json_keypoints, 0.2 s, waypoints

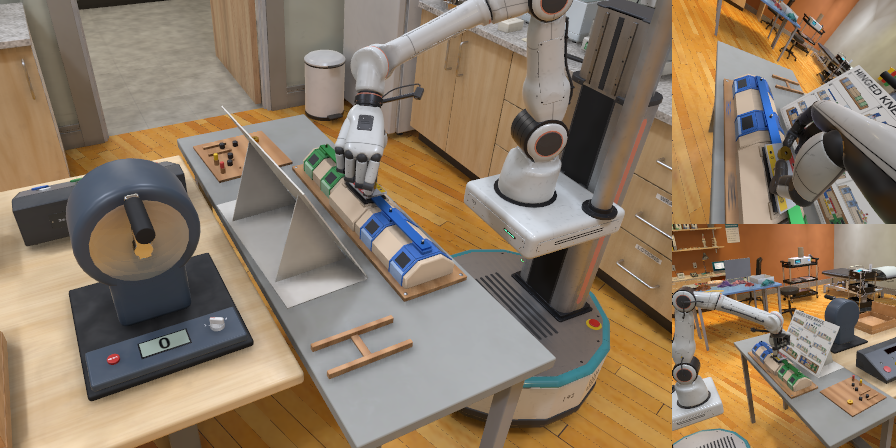R 553 0 91, 0 3 -100, 57 82 3, 13, tips 24 41 154, 25 89 156, 9 62 100, -14 58 89, -31 57 79. Base. Camera 1107 1013 825, -34 -73 -59, -91 41 2
{"arm": {"points": [552.5, -3.8, 211.0, 543.2, -13.2, 90.6, 562.1, 13.7, 91.6], "thumb": [24.3, 41.4, 154.5], "index": [25.4, 88.9, 156.4], "middle": [9.2, 62.3, 99.7], "ring": [-13.6, 58.2, 88.8], "little": [-30.5, 57.1, 79.2]}, "base": [0.0, 0.0, 0.000]}

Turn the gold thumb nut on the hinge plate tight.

{"arm": {"points": [552.7, -3.7, 211.2, 542.8, -14.2, 90.8, 563.0, 14.5, 91.8], "thumb": [16.1, 40.5, 154.5], "index": [32.9, 89.8, 156.4], "middle": [9.2, 62.3, 99.8], "ring": [-13.6, 58.2, 89.0], "little": [-30.2, 57.1, 79.1]}}
